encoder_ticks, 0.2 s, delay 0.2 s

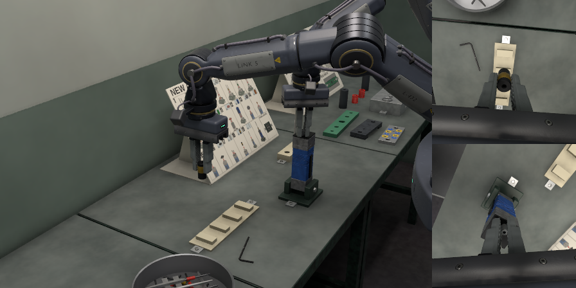R joints -39 50 -4 81 -15 61 -70, 458 79 200, 0 1 -100, 90 43 0, 9. L joints 16 49 10 51 -28 78 -105, 612 370 210, 0 0 -100, 98 -19 0, 18. Torso joints 542. Base. Camera 179 1306 721, 36 -84 -41, -92 -39 -2
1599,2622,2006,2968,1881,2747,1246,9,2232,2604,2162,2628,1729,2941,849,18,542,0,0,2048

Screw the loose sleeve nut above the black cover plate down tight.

1515,2641,1860,2952,2006,2743,1775,0,2231,2604,2162,2627,1730,2943,849,12,541,0,0,2048
